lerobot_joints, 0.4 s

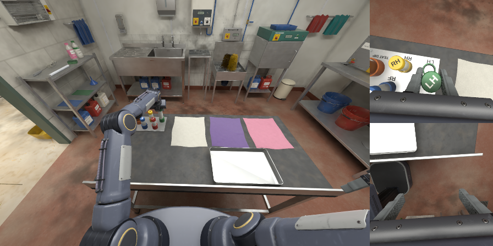R joints 55 -5 -8 87 -10 81 -63, 183 -567 293, 0 0 -100, 0 -100 0, 110. L joints -5 63 0 42 -29 49 16, 773 184 135, 50 2 -87, 5 -100 1, 34. Torso joints 512. Base. Head 0 45. Camera 54 -1 709, 71 0 -70, 0 -100 0
{"right_j1.pos": 55.3, "right_j2.pos": -5.5, "right_j3.pos": -7.9, "right_j4.pos": 86.9, "right_j5.pos": -9.7, "right_j6.pos": 80.6, "right_j7.pos": -63.2, "right_grip.pos": 100, "left_j1.pos": -4.5, "left_j2.pos": 62.9, "left_j3.pos": 0.4, "left_j4.pos": 42.0, "left_j5.pos": -28.5, "left_j6.pos": 48.5, "left_j7.pos": 16.0, "left_grip.pos": 31, "t1.pos": 512.1, "forward.pos": 0.0, "left.pos": 0.0, "turn_left.pos": 0.0, "pan.pos": 0.0, "tilt.pos": 44.7}

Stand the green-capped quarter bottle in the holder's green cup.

{"right_j1.pos": 55.3, "right_j2.pos": -5.5, "right_j3.pos": -7.9, "right_j4.pos": 87.0, "right_j5.pos": -9.7, "right_j6.pos": 80.6, "right_j7.pos": -63.2, "right_grip.pos": 100, "left_j1.pos": -2.2, "left_j2.pos": 70.1, "left_j3.pos": 3.6, "left_j4.pos": 28.2, "left_j5.pos": -26.8, "left_j6.pos": 53.5, "left_j7.pos": 7.0, "left_grip.pos": 27, "t1.pos": 512.2, "forward.pos": 0.0, "left.pos": 0.0, "turn_left.pos": 0.0, "pan.pos": -0.1, "tilt.pos": 44.7}
